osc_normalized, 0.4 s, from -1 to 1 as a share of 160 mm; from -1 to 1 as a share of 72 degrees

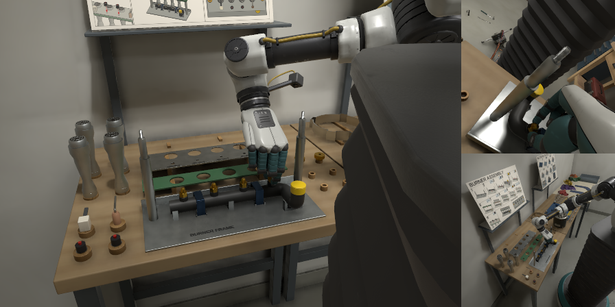R 231 -414 56, 0 0 -100, -48 88 0, 3, tips 14 33 124, 16 59 125, 7 43 73, -10 40 64, -21 39 58. Base. Camera 179 170 393, 20 -88 -44, -98 -22 -2

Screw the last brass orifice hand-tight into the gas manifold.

[0.007, -0.002, 0.001, 0.002, 0.001, -0.544, 0.99, 0.007, 0.027, -0.007, 0.000, -0.022, -0.004, 0.000, 0.001, -0.019, 0.000, 0.000, -0.023, 0.003, 0.000, -0.018, 0.000, 0.000, 0.000]
